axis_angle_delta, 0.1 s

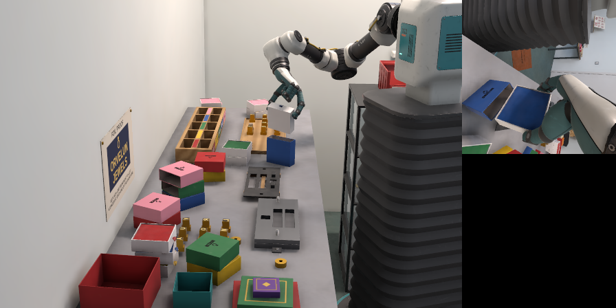R 377 -230 187, 51 34 -79, -68 73 -12, 80, tips 15 0 124, 23 94 125, 6 94 125, -10 43 56, -22 42 51. Base. Camera 1062 1611 738, -25 -91 -34, -96 27 0

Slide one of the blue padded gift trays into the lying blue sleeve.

position: 0.0 -0.1 -0.9; rotation: 0.12 -0.91 0.40 0.6; gripper: 6.5; thumb: 0.0 1.5 0.1; index: 0.0 -0.8 0.1; middle: 0.0 -0.7 0.0; ring: 0.0 0.0 0.0; little: 0.0 0.0 0.0
base: 0.0 0.0 0.0
